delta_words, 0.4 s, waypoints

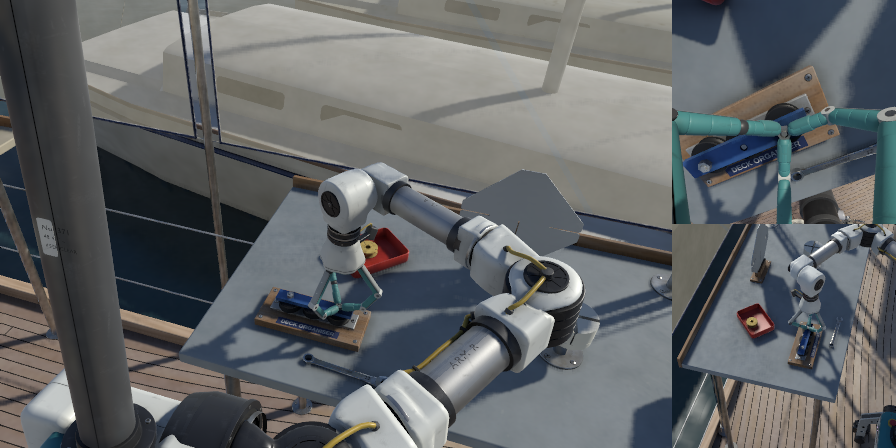R 37 825 775, 0 100 0, 29 0 -96, 9, tips 0 -10 167, 9 6 167, -10 6 168. Camera 855, 2 61 79, 100 -4 0

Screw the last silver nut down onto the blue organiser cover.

R right 0 cw 61 close 9t500504497i495497497m505497497
